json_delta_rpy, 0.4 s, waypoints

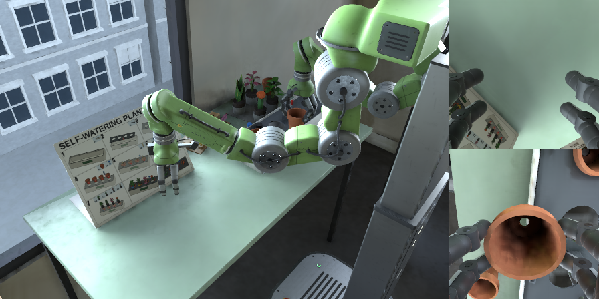R 365 -128 990, -1 0 -100, 99 11 -1, 61, tips 19 -38 146, 18 39 146, -18 40 146, -18 -38 146. L 428 446 999, 0 0 -100, -76 65 0, 78, tips 18 47 146, 18 -47 147, -18 -47 147, -18 47 147. Base. Camera -247 932 1744, 54 -58 -61, -73 -68 0

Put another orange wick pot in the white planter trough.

{"right": {"position": {"x": 84.5, "y": -7.6, "z": -3.6}, "rotation": {"roll": 0.2, "pitch": -0.8, "yaw": -5.4}, "grip": 0.37, "thumb": {"thumb_x": -0.7, "thumb_y": 29.9, "thumb_z": -8.9}, "index": {"index_x": 0.0, "index_y": -43.3, "index_z": -14.7}, "middle": {"middle_x": 0.0, "middle_y": -44.0, "middle_z": -14.9}, "ring": {"ring_x": 0.0, "ring_y": 42.8, "ring_z": -14.7}}, "left": {"position": {"x": 0.5, "y": -0.2, "z": -0.3}, "rotation": {"roll": 0.0, "pitch": 0.1, "yaw": 0.0}, "grip": 0.61, "index": {"index_x": 0.0, "index_y": -0.1, "index_z": 0.0}, "middle": {"middle_x": 0.0, "middle_y": 0.3, "middle_z": 0.0}, "ring": {"ring_x": 0.0, "ring_y": 0.4, "ring_z": -0.2}}}
